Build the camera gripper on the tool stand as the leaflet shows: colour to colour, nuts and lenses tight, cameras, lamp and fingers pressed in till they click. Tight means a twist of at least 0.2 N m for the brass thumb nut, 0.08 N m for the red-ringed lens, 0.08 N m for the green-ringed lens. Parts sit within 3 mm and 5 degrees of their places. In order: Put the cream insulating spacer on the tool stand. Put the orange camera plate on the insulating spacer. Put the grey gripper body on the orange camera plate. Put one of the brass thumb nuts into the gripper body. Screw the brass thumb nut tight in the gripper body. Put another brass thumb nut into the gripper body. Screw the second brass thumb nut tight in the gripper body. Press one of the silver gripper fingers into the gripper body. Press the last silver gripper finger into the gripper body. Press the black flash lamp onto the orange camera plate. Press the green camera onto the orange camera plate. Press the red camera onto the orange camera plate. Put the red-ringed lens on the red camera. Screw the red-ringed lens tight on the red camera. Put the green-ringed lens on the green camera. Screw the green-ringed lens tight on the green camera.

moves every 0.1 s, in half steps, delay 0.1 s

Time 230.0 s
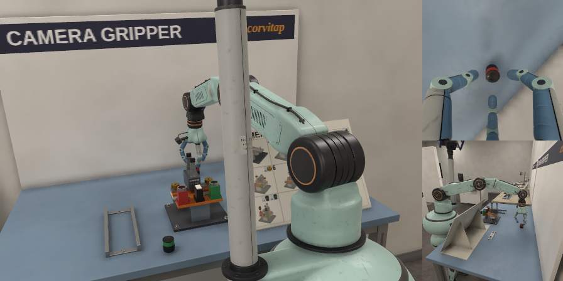C517 R479624589496600508470491595059t500463646i533519646m467519646e521542509

R496514501
R496524501t500505500
R496528501t500505500i497498500m504498500
R498528501t500505500i497498500m504498500
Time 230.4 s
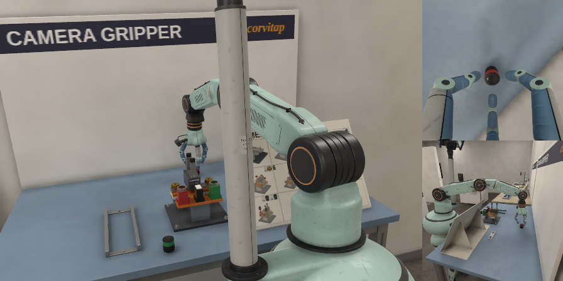C517 R478627589496600508470491595050t500468646i529517646m471517646e520545509

R500524500t500505500i497498500
R500514500t500505500i497498500m503498500
R500508500t500505500i497498500m503498500
R500504500t500505500i497498500m503498500
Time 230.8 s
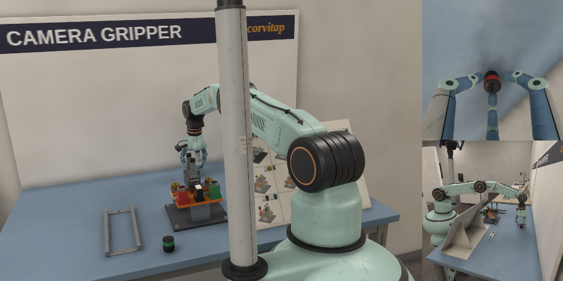C517 R478632589496600508470491595040t500474646i526515646m475515646e520547510

R500502500t500505500i497498500m503498500
Rt500505500i497498500m503498500
Rt500505500i497498500m503498500
Rt500505500i501501500m503498500
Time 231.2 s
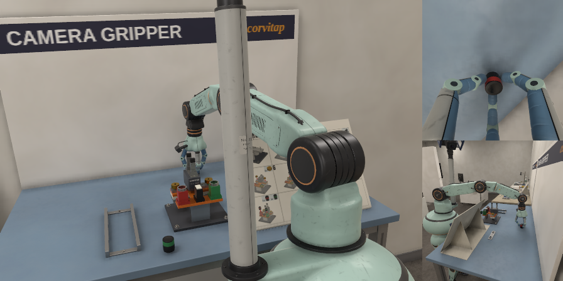C517 R478632589496600508470491595031t500480647i523513646m478513646e520547510

Rt500501500i501500500m499500500
Rt500504498i495497498m506497498
Rt500506497i490494497m509494496
Rt500506497i491495497
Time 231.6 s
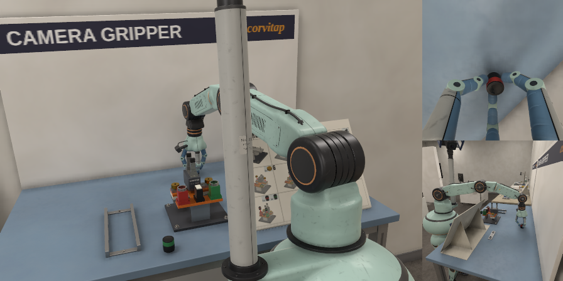C517 R478632589496600508470491595028t500483646i521512646m479512646e520547510

Rt500507496i491495496m510494495
Rt500509495i489494495m512494494
Ri488494495m513493494
R500496500
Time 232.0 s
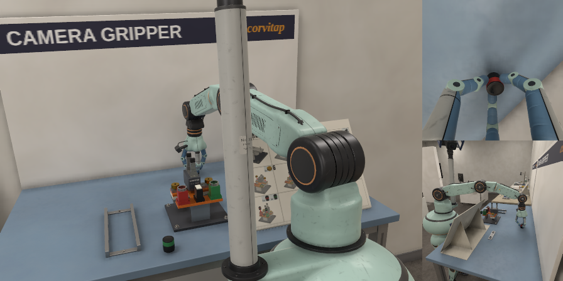C517 R478632589496600508470491595025t500484645i520511645m480511646e520547510

R500492500
R500486500
R500480500
R500474500
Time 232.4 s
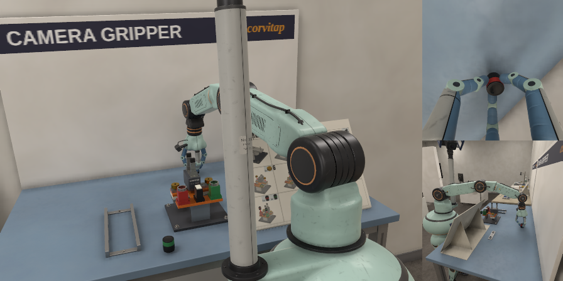C517 R478630589496600508470491595025t500484645i520511645m480511646e520546509

R500474500
R500480500
R500486500t500509496i487493494m514493493
Rt500511495i485492493m516492492
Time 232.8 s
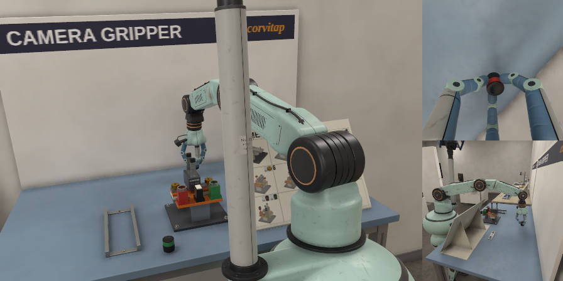C517 R478625589496600508470491595025t500484645i520511645m480511646e520544509

Rt500512494i484491492m518491491
Rt500513494i483490491m519490490
hold
R500498500
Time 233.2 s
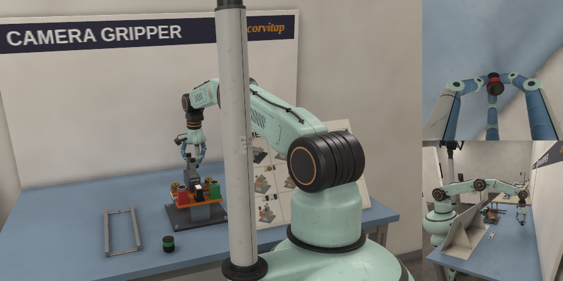C517 R478625589496600508470491595024t500484645i520511645m480511645e520544509

R501492496500498500500
R500486492500494500500
R499476480500488500500
R499468465500482500500
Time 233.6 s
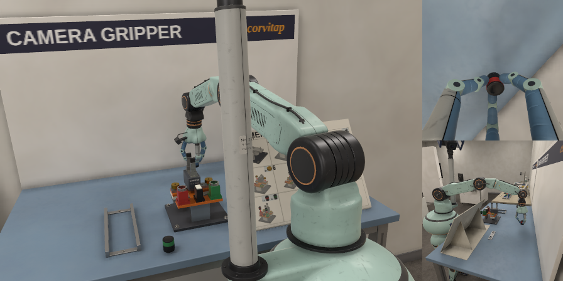C517 R478623588496600508467491594024t500484645i520511645m480511645e520538507

R500454446499474498500
R501446434497466497500
R499440426497462497500i482491491
R496436418498458499500
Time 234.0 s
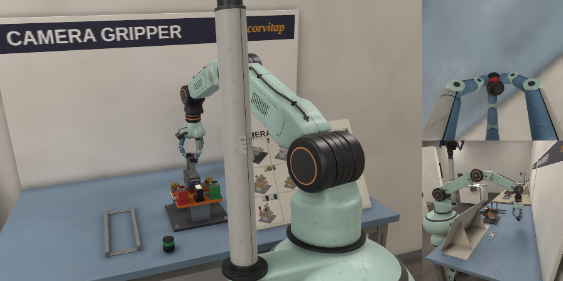C517 R478612576495600507448492585024t500484645i520511645m481511645e522519499

R499432413496456499500
R500432415496456499500
R498432418496456499500
R498434416498456499500
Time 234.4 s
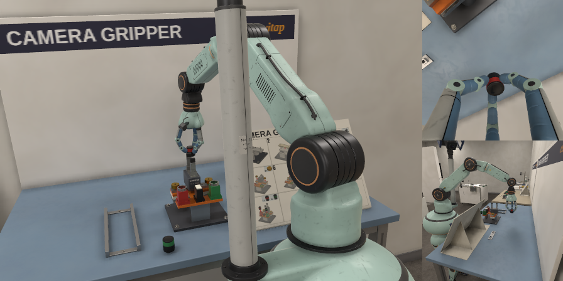C517 R478598557494600504423492563024t500484645i520511645m480511645e526500485

R498436416498458499500
R498434416496456499500
R497440414496454499500
R496450408498452499500
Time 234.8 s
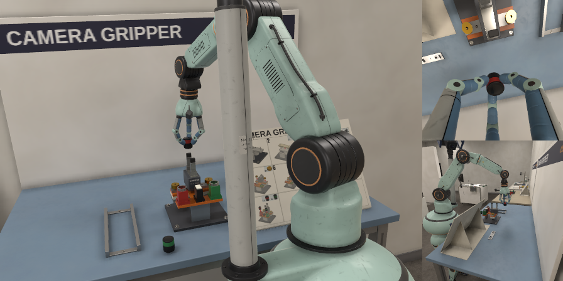C517 R478584538493600501406493535024t500484645i520511645m480511645e531488471

R498468401496450501500
R497484397496446501500
R497500397496446501500
R498514399497448503500
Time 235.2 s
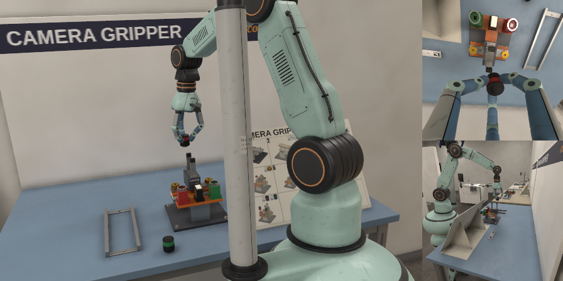C517 R477578516493600498400493496024t500484645i520511645m480511645e537480459

R497536414499454502500
R497556428499462502500
R497560443498470501500
R498554455498476501500
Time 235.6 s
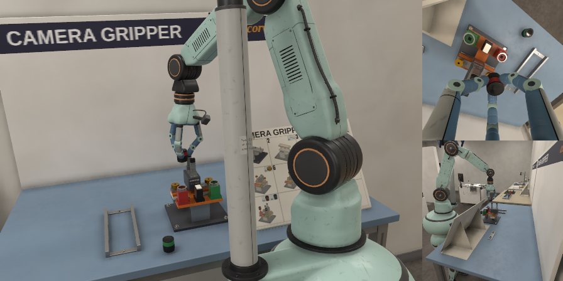C517 R477587498492600495407491465024t500484645i520511645m480511645e537478454

R500546469499484502500
R501538479499490502500
R499524490498494501500
R499516496t499509496i485493492m516492492
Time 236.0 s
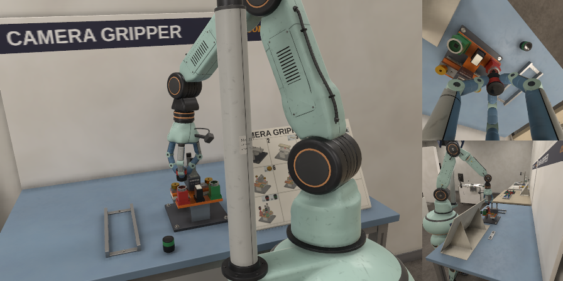C517 R477597492492599493411490455024t500484645i520511645m480511645e535479455

Rt499507497i487494494m513494494
Rt499507497
hold
hold
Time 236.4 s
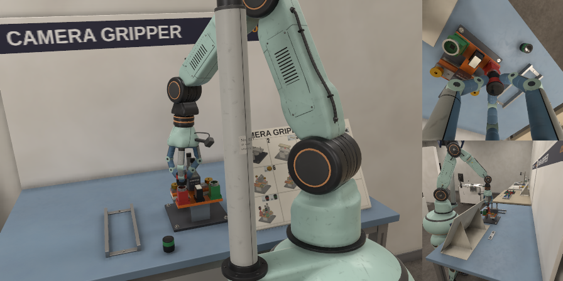C517 R477598492492599493412490454025t500484646i519511645m480511645e534480456

R498504501
R498508501502500499500
R498508501
R500508500
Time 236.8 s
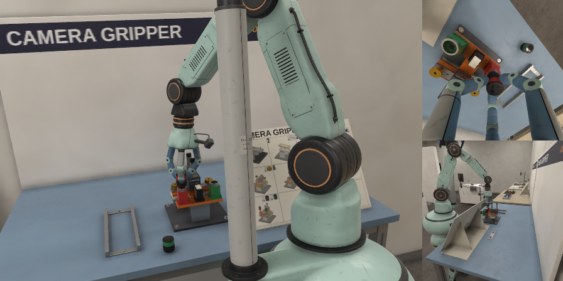C517 R477600492493600494411491454025t500484646i519511645m480511645e533480456

R500506500
R500504500
R500502500
hold
Rt499509496i486493493m515493493
Rt499511495i484492492m517492492
Rt499509496i487493494m514494494
Rt500503499i495498498m505498498
R498502501501500498500t500499500i501501500m499501500
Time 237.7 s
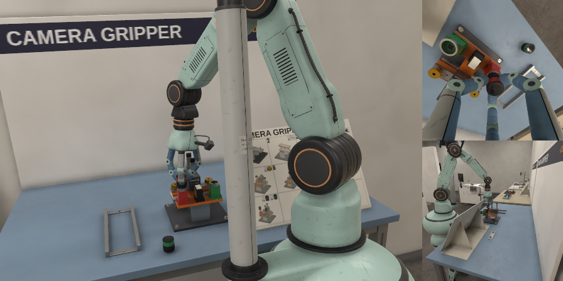C517 R477600492492600494412490454025t500484646i520511645m480511645e533480457

Rt500496500i503502500m497502500
R498500499503500497500
R495498497505500495500
R495498497506500492500t500495500m500500501
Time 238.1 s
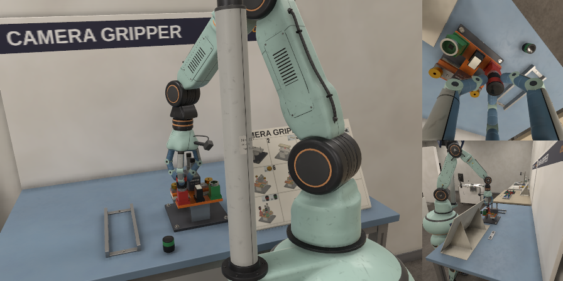C517 R476600492495600496411493454031t500480646i522513645m478512645e532480456

R496498499504500493500t500496500i498499500m502499500
R496498499505500495500m502499500
Rt500498500i499499501m501500500
R499500498i500500501
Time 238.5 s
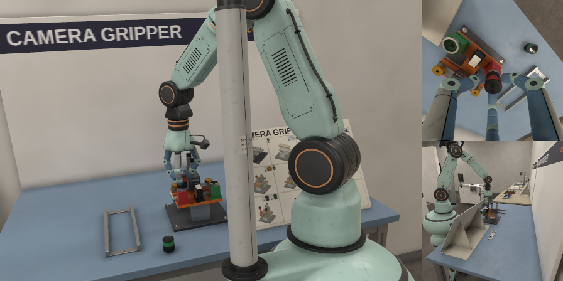C517 R476600492499600499411499454033t500476646i521512645m479512646e531481456

Rt500499501i501501501m499501501
hold
Rt500504501i497498501m503498501
R500500500499504498500t500505500m504498500
R500500500499510498500t500506500i496498500m505497500
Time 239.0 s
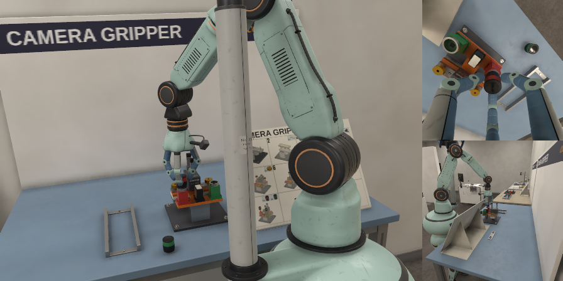C517 R476600491500600499411499455032t500476647i521512647m479512647e531481456

R500500500500524500500i495497500m505497500
R500500500500542500500t500504498i495497498m504498498
R500500500500568500500t500510495i487493494m511493494
R500502500500590500500t500516492i480489488m519489488
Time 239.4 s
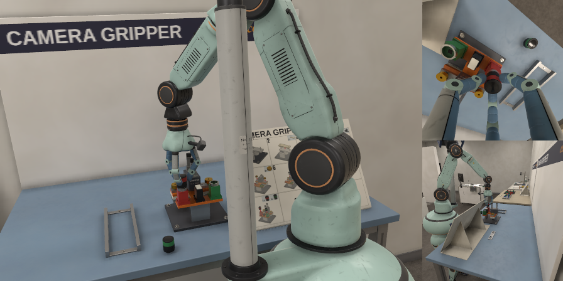C517 R476600491500600499402500478027t500479647i519511647m481511647e531481456

R500500500500598500500t500517492i479488487m520488488
R500500500502600499500
R500498500502602499500i480489488
R500498500500602500500
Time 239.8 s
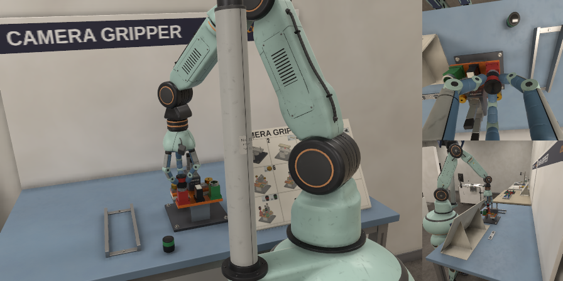C517 R476600491500600500413500550025t500480646i518510646m482510646e531481456

R500498500500600500500
R500498500500600500500
R500498500500600500500
R500498500500600500500
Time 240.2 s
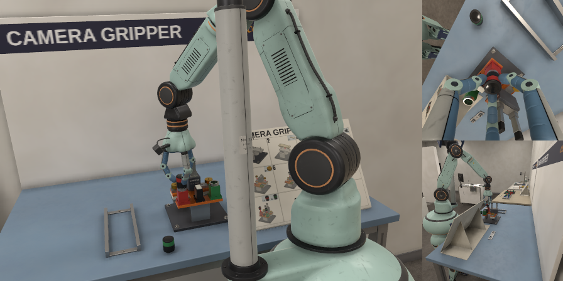C517 R476600491500600499472501596025t500480646i518510646m482510646e531481456

R500498500502600499500
R500498500502598499500
R500498500500600500500
R500498500500600500500
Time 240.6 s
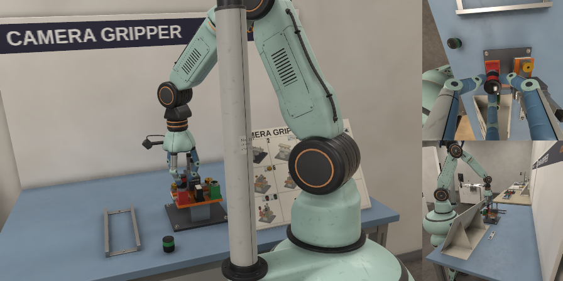C517 R476600491500600499546501589025t500480646i518510646m482510646e531481456

R500498500499600498500
R500498500499600498500
R501498502502600499500
R500498500502602499500
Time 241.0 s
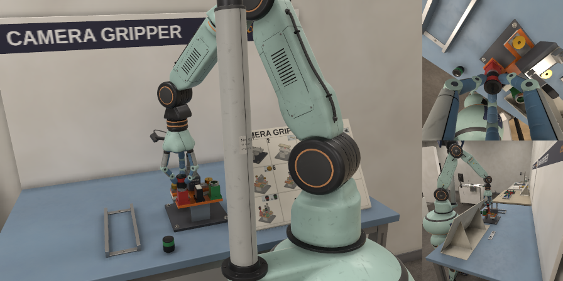C517 R476600491500600499594500533025t500480646i518510646m482510646e531481456

R500498500500602500500
R500498500499594498500
R500498500499556498500
R500498500500520500500
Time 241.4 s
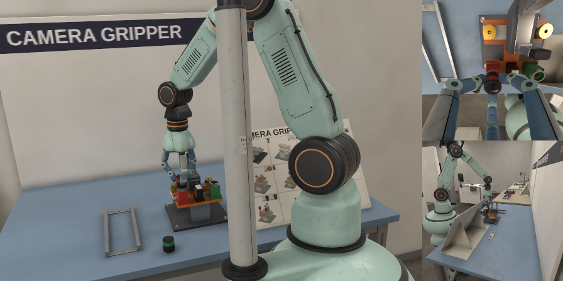C517 R476600491500600499593499464025t500480646i518510646m482510646e531481456

hold
hold
Ri481488489
hold
R501496502
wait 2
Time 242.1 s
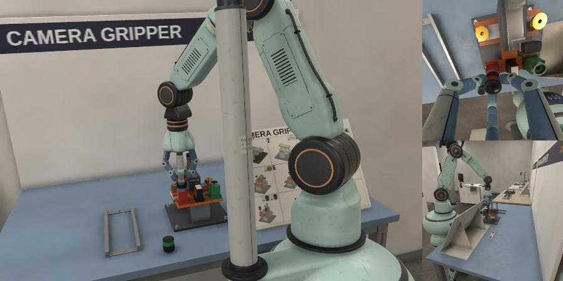C517 R476600491500600499592500460025t500480646i518510646m482510646e531481456

R500496500500496500500t500508496i490493495m511495495
R500496500500490500500t500499500i499500500m501500500
R500496500500476500500t500498500i502501500m498501500
R500498500500458500500t500496500i503502500m497502500
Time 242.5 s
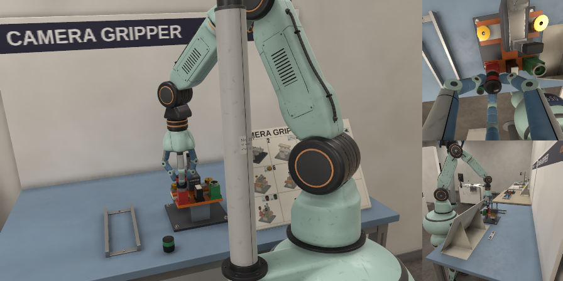C517 R476600491500600499595500469028t500478647i519512647m480510647e531481456

R502500499500430500500i503501499
R502500499500406500500
R500500500500398500500m499501500
R500500500500398500500t500499500m499501500
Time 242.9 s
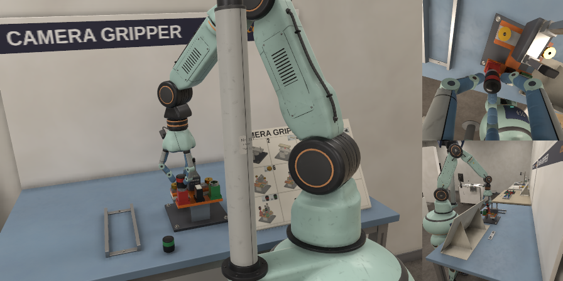C517 R476600491500600499595500532034t500475646i522512646m479512647e531481456

R500500500498396501500
R500500500498394501500
R500500500500394500500
R500500500501398502500
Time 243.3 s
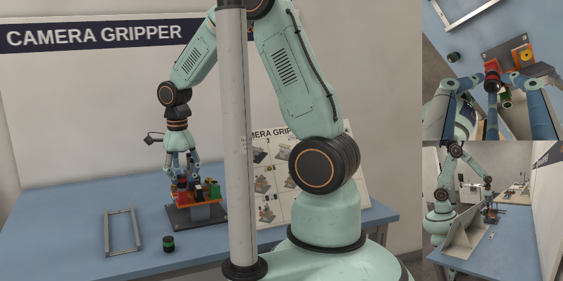C517 R476600491501600500543500590035t500474646i522513646m478513647e531481456

R500500500498396501500
R500500500498394501500
R500500500500396500500
R500500500500396500500
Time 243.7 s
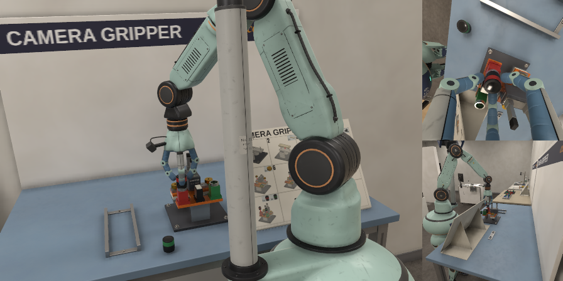C517 R476600491500600500467500594035t500474646i522513646m478513647e531481455

R500500500500396500500
R500500500498396501500
R500500500498396501500
R500500500500396500500
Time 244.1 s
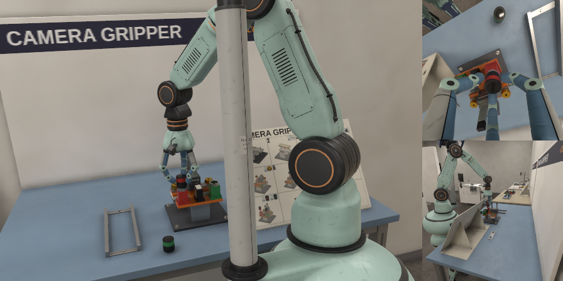C517 R476600491500600499410500543035t500474646i522513646m478513647e531481456

R500500500500394500500
R500500500500396500500
R500500500500396500500
R500500500498396501500
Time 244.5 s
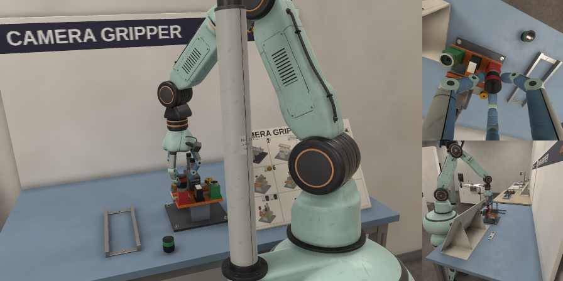C517 R476600491500600500406500465035t500474646i522513646m478513647e531481455

R500500500498396501500
R500500500501394502500
R500500500501394502500
R500500500500394500500
